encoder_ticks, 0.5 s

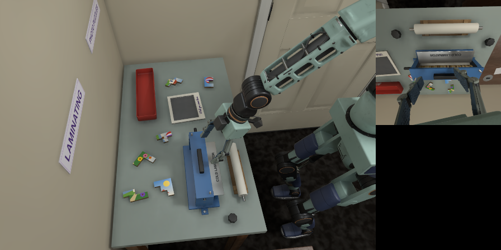R joints -12 25 -7 114 4 19 -15, 575 51 156, 38 2 -92, -27 96 -10, 91. Torso joints 385. Base. Camera 654 500 925, -1 -58 -82, -100 5 -2
1914,2330,1969,3340,2098,2268,1882,91,385,0,0,2048

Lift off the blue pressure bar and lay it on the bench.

1851,2393,1933,3299,2153,2230,2035,105,385,0,0,2048
